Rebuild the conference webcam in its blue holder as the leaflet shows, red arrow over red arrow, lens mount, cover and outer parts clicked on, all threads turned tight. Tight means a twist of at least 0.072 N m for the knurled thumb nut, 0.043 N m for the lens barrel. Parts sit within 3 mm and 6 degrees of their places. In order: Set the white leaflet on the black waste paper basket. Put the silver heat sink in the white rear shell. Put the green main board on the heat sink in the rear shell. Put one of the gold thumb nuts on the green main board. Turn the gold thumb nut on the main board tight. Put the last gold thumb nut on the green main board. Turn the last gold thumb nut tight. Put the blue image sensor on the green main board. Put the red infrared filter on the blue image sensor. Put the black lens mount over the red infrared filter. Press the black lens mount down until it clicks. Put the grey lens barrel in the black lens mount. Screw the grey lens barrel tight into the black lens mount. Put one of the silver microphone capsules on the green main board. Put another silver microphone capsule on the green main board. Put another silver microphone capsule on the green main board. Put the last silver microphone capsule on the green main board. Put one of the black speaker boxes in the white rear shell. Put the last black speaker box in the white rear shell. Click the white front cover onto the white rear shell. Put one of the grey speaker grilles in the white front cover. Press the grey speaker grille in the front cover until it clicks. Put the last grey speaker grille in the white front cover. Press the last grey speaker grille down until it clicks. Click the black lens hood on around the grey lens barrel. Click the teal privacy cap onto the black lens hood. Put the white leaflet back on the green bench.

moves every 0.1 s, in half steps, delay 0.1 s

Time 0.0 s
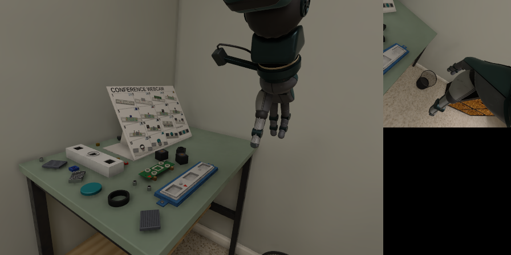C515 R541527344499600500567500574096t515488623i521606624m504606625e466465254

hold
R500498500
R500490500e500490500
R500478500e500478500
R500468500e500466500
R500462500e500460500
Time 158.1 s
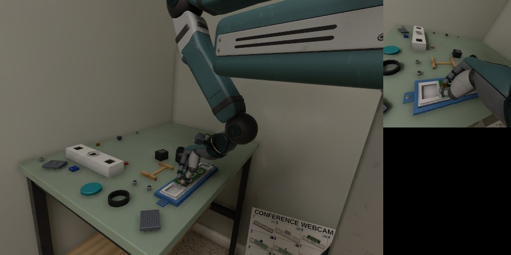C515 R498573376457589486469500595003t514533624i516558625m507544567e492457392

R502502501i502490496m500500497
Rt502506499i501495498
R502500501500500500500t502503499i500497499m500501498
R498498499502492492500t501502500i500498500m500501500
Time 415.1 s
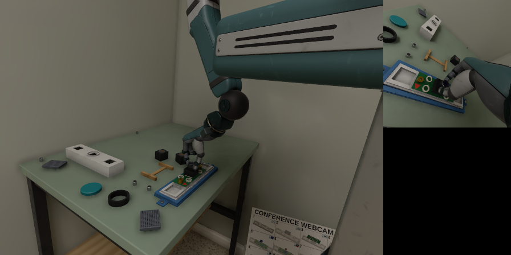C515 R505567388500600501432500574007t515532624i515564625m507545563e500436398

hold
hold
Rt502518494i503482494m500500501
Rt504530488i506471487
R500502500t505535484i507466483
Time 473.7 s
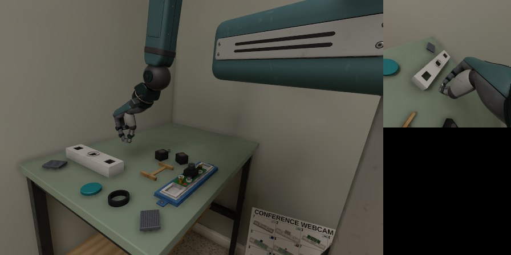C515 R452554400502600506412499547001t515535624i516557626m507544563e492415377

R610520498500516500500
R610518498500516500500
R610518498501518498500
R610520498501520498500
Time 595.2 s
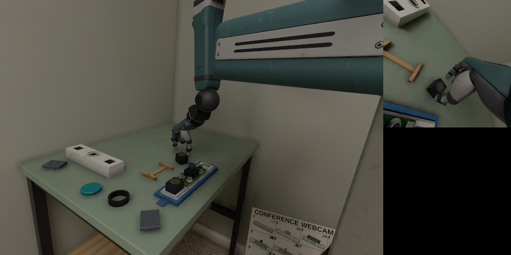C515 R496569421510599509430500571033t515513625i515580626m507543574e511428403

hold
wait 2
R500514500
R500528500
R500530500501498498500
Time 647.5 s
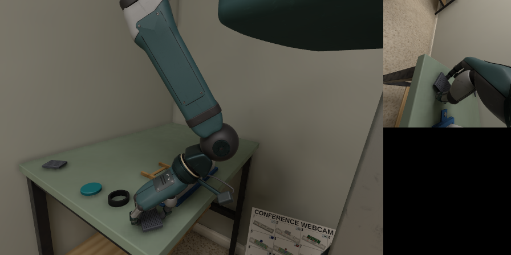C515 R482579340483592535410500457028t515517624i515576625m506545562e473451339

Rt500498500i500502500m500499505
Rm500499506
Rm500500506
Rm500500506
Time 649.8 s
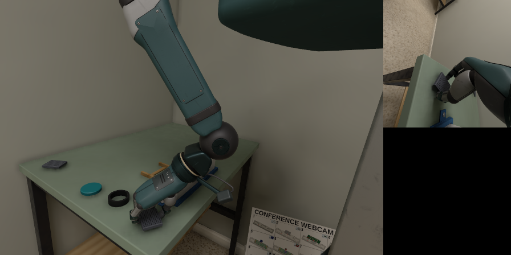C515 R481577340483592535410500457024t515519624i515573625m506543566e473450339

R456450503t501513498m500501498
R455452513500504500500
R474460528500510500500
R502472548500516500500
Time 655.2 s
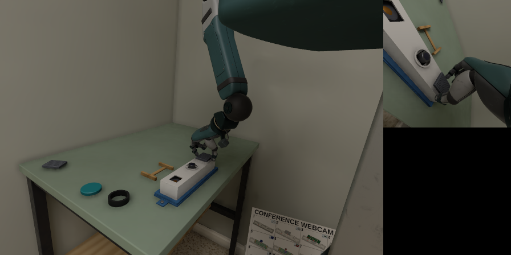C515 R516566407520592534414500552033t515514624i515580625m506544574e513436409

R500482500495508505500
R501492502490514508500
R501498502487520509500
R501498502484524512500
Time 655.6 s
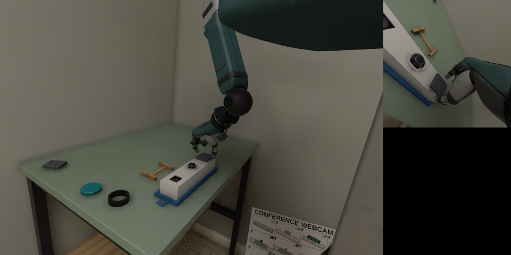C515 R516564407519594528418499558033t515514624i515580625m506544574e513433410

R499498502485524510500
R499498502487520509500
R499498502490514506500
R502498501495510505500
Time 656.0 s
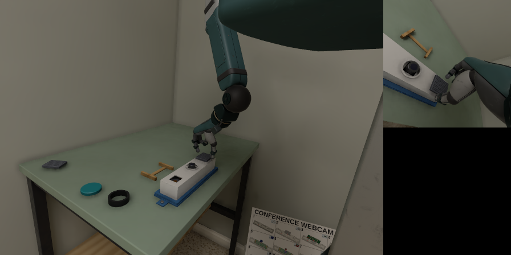C515 R516563406515598516429500570033t515514624i515580625m506544574e515430410

hold
R500500500
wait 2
Rt500506500i500494500
Rt500512500i500488500
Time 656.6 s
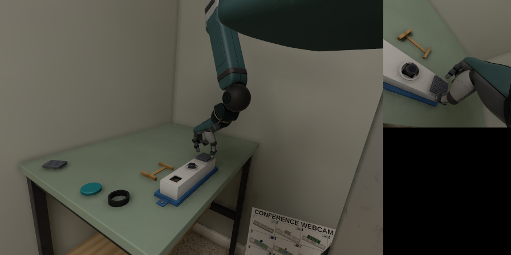C515 R516563406514598514431500572033t515514624i515580625m506544574e515429410

Rt500512500i500488500
Rt500501500i500498500
Rt500505499i500494499m500500499
Rt500503500i500496500m500500501
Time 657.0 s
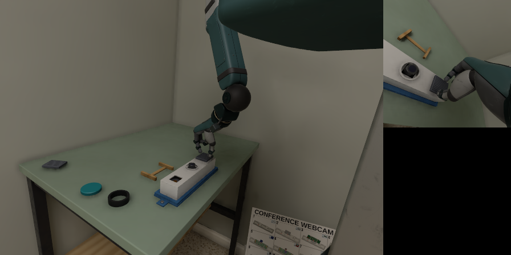C515 R516563406514598514431500572017t515525624i515569626m506544574e515429410

Rm500500501
Rt500501500i500499500m500500501
Rt500506498i500493498m500500498
Rt500501500i499500500m500500499
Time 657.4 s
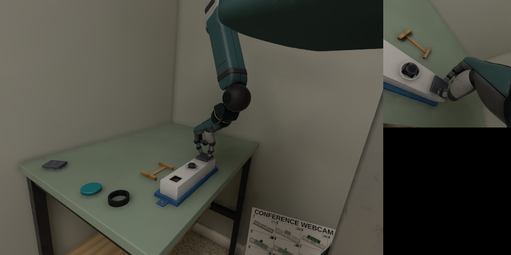C515 R516563406514598514431500572010t515528624i516564625m506543574e515429410

hold
Ri500503501m500500501
hold
R500502500
R502510501
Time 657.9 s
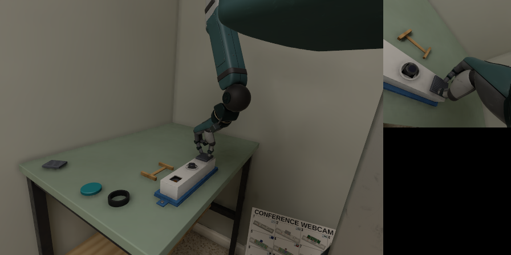C515 R516563406514598514431500572011t515528624i515565626m506543574e515430410

R502518501
R502520499498500499500
R502526499
hold
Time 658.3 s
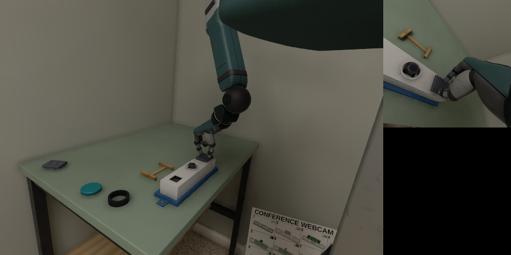C515 R516564406514598514431499572011t515528624i515565625m506543574e515431411

hold
R501516502
R501508504
R501500504
R501496502i500501500
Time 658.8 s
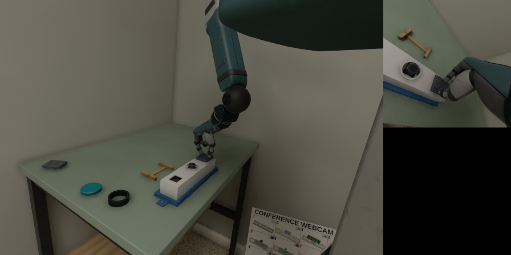C515 R516564407514598513431500573011t515528624i515564625m506543574e515430411

R500496500
R500496500
hold
hold
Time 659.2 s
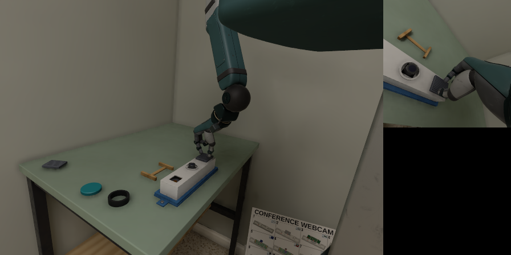C515 R516564407514598513431500572011t515528624i515565625m506543574e515429411

hold
R488494499500496500500
R472490497500490500500
R446494494500482500500
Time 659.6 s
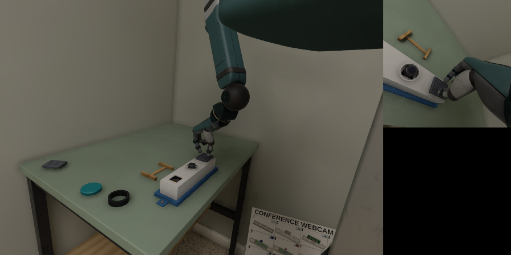C515 R514563407514598513430500571011t515528624i515565625m506543574e514429410

R423500494500476500500t500494500i500506500
R405502491502472501500t500482500i500518500
R397502489502472501500t500478500i500522500
R395502489500474500500
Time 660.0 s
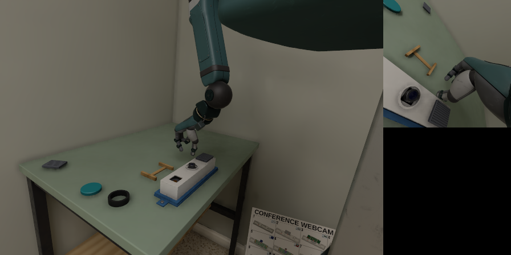C515 R497563405512598517418500557027t515518625i515577626m506543574e504425403

R393502488500474500500
R394504486500476500500
R394504486500478500500
R394502486502480501500
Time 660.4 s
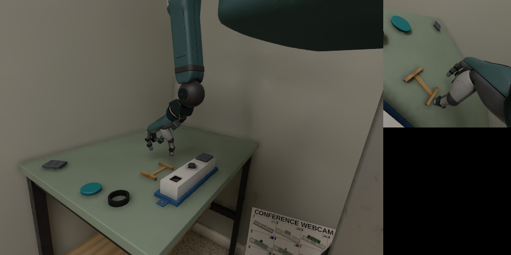C515 R475564404509598519409501541046t515505624i515588625m506543574e493423392

R394500486502480501500
R394502486502482501500
R394502486500484500500
R396502487500484500500
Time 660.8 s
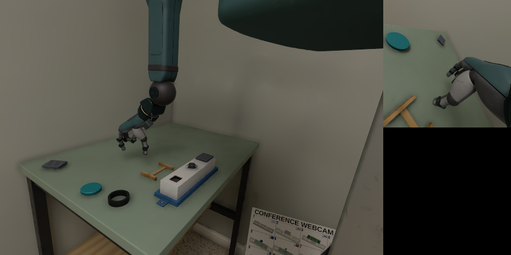C515 R449564402506598521403501526046t515505624i515588625m506543574e485424381

R396504487502486501500
R396504487501486502500
R395502489501488502500
R398502487502488501500
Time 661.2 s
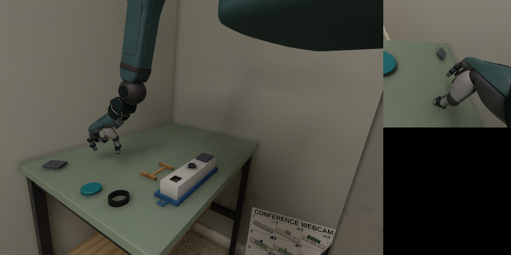C515 R430565400504597523401500517046t515505624i515588625m506543574e481428375

R396502487502488501500
R395502489502490501500
R398502487502490501500
R408502488501492502500
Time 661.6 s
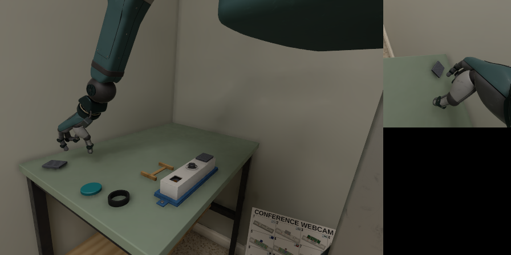C515 R404566398503597524400501508046t515505624i515588625m506543574e478440368

R420500491501492502500
R442500493
R462500494
R482502497499498502500
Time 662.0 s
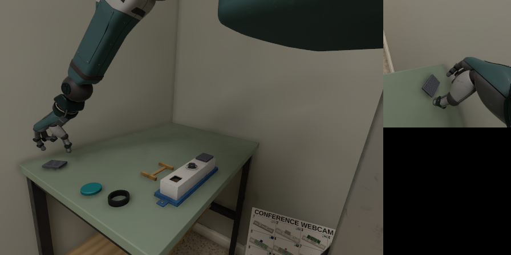C515 R391566397501597524400501504046t515505624i515588625m506543574e478451365

hold
hold
R500498500500500500500
hold
hold
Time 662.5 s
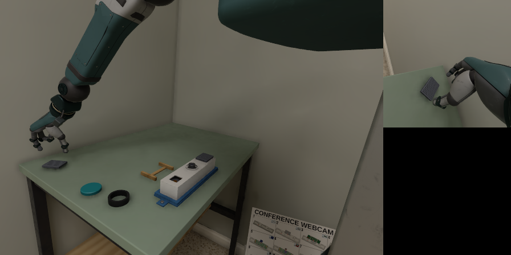C515 R390566396501597524400500503046t515505624i515588625m506543574e478452365

R500502500
R500510500
R502524501e502524501
R502534501e500534500
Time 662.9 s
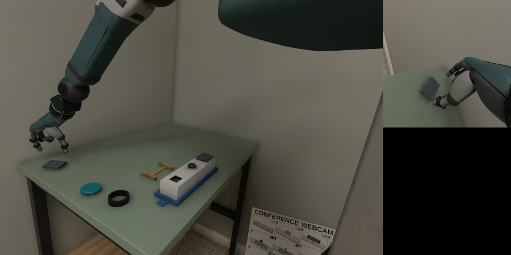C515 R390567396501597524400500503046t515505624i515588625m506543574e478455365

R500536500e498532499
R498520499e498520499
hold
hold
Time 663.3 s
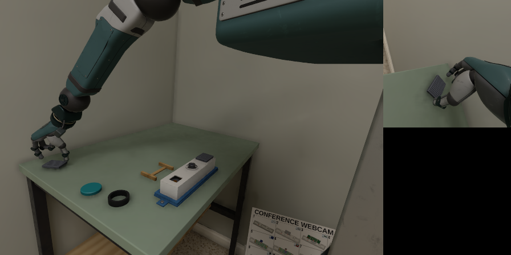C515 R390573396501597524400501503046t515505624i515588625m506543574e478460365

R502500501
hold
hold
R500506500
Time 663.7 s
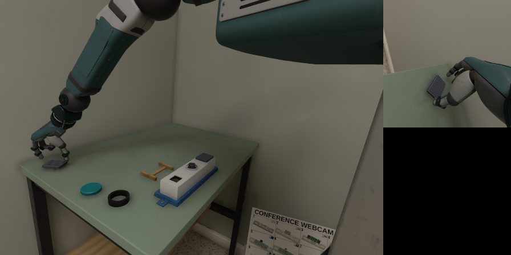C515 R390573396501597524400500503046t515505624i515588625m506543574e478460365

R500510500
R500510500
hold
hold
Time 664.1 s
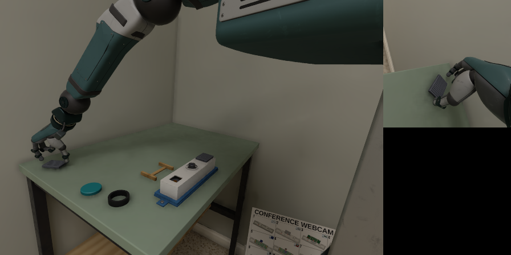C515 R390575396501597524400500503046t515505624i515588625m506543574e479462365

hold
hold
R502510501
R504518501
R506520502
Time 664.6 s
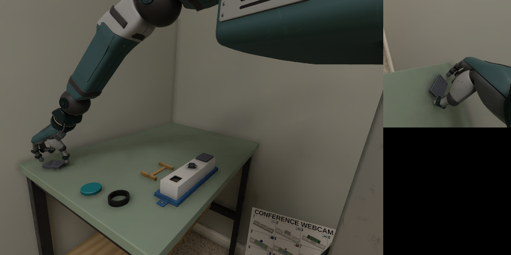C515 R390576396501597524400500503046t515505624i515588625m506543574e479463364

R502514501
R502508501
hold
hold
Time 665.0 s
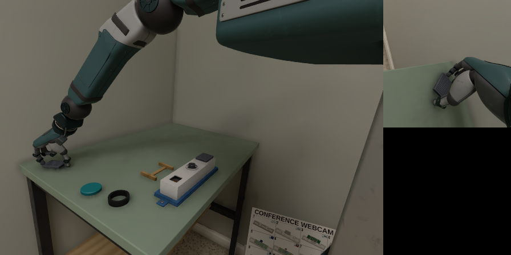C515 R391579397501597524400500503046t515505624i515588625m506543574e480467364

Rt500511500i500494500
hold
Rt500504500i500494500
Rt500503500i500495500
Ri500495500
Rt500498500i500499500
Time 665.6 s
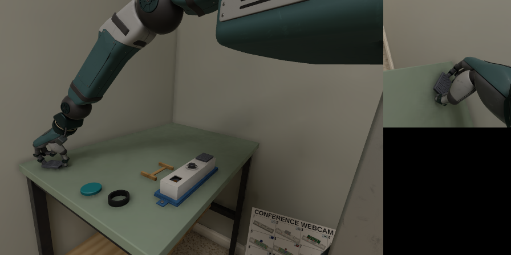C515 R391578397501597524400500503035t515513625i515582625m506543574e480466364

Rt500502500i500496500m500500499
Rt501507500i501492500m500500497
Rt501511499i501490499
Rm500500497
R500502500504496501500t501511499i501489499m500500497
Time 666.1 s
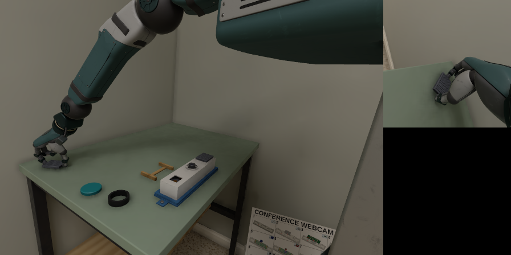C515 R391578397501597524400500503033t515514625i515580625m506544572e480466364

R501502498510488501500m500500497
R501502496515482500500t500511499m500500497
R501502496518478501500m500500497
R503502497522476504500
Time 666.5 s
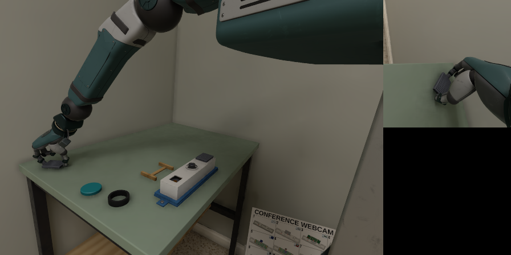C515 R391578396498595532400501494033t515514625i515580625m506544568e480466364

R503502497524476504500m500500497
R503502497524476504500
R501504496523478506500
R503504495525478507500m500501498
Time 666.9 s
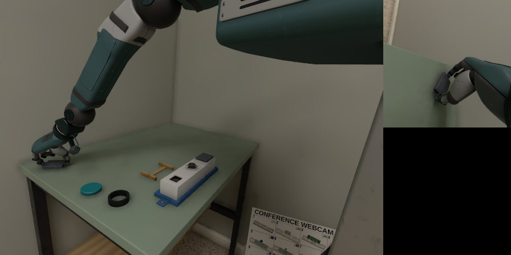C515 R391579396489587547403500476033t515514625i516580625m506544565e479464363

R505504495527480509500
R505504497527480509500
R504504499526482511500
R504504499524486511500
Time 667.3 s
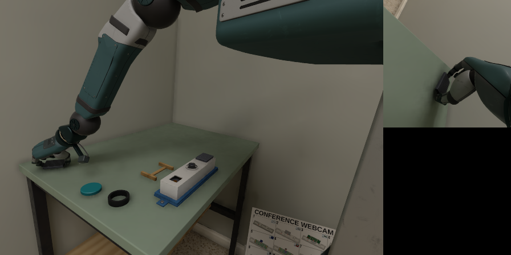C515 R391579396475576560408500461033t515514625i515580625m506545563e479464362

R502504499520488510500
R502506499513492506500
R502504501
R502502501502500501500
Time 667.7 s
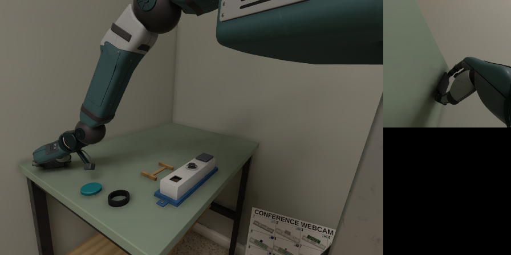C515 R391579396466566567411500455033t514514625i515580625m506545563e479467361

hold
hold
hold
Rt501506500i500494500
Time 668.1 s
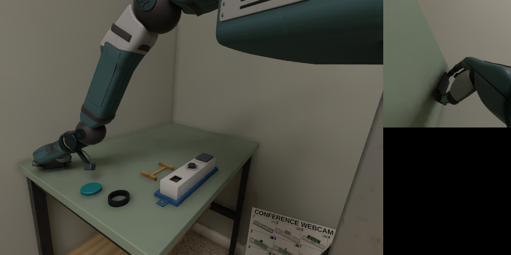C515 R391579396466566567411500454033t514514625i515580625m506545563e479467361

Rt500499500i500499500
Rt500498500i500502500
Rt500496500i500504500
Rt500495500i500505500m500499503
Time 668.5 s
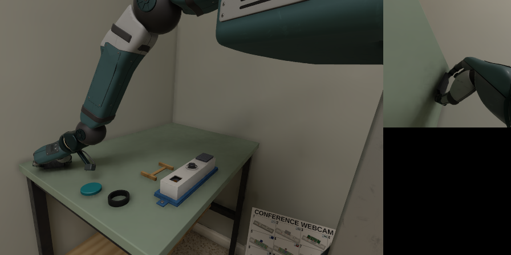C515 R392579396466566567411500455037t514512625i515583625m506545563e479467361

Rm500500506
Ri500501500m500498507
Rt501499500m500500506
Rm500500505
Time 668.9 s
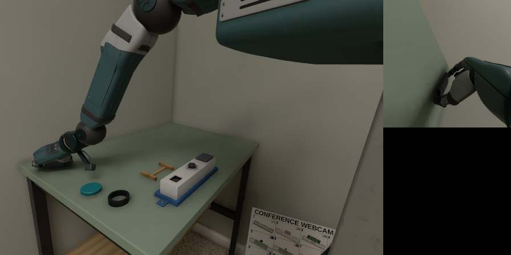C515 R391579396466566567411500455042t514508625i515586625m506543570e479467361

hold
Rm500500502
Rm500500501
hold
R500488500
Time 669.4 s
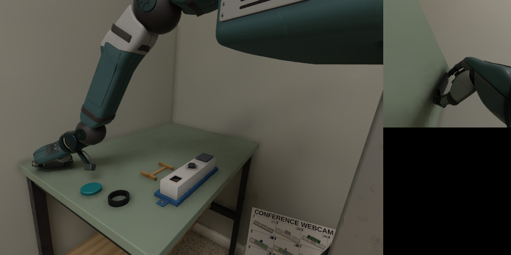C515 R391579396466566567411500455042t515508625i515586625m506544574e479467361

R502468501
R509452496
R527450491500500500500
R534460490
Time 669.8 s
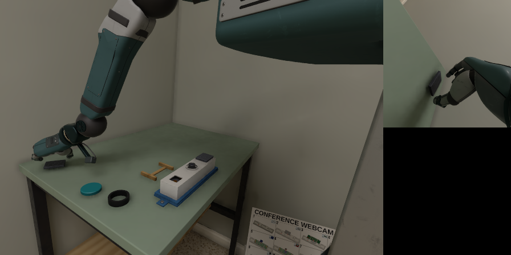C515 R393572395466566567411500454042t515508625i515586625m506544574e477459362

R529474493
R519486497
R509494498
hold
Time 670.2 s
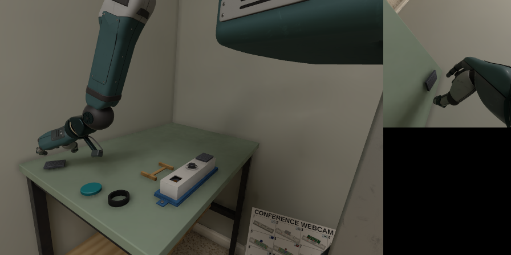C515 R398567393466566567411500454042t515508625i515586625m506544574e476449362

hold
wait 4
R499500502493506502500
R497500503484512504500
R495500503476516504500
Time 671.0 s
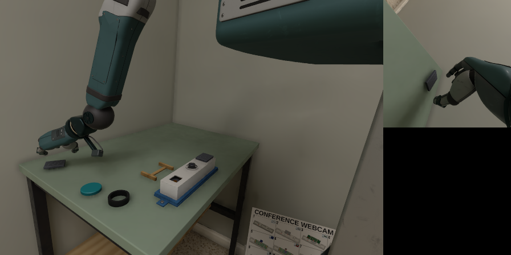C515 R398567393467568566410497457042t515508625i515586625m506544574e476449363

R495502505471520507500t500504500i500497500
R495502505471522509500t500502500
R495502505471522509500t500503500i500497500
R495502505471522507500i500497500
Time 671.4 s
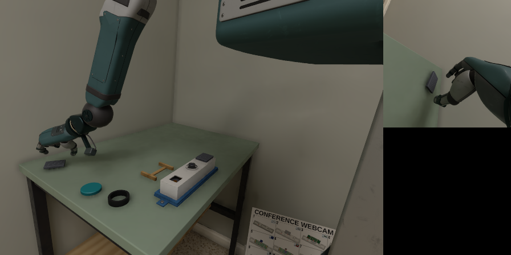C515 R397567394471577556405487470039t515510625i515584625m506544574e476449364

R497502505471522507500t500506500i501493500m500500498
R497502505471522507500t500501500i500498500m500500501
R495502505471522509500i500502500m500500501
R497504505471522509500
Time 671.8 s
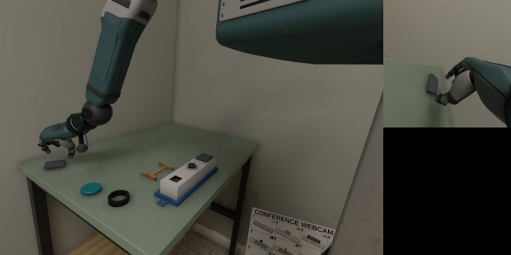C515 R396568395475587543403477490033t515513625i515578625m506544573e477450365

R497504505471522507500
R497502505471522507500
R497502505471522509500
R497502505473522509500
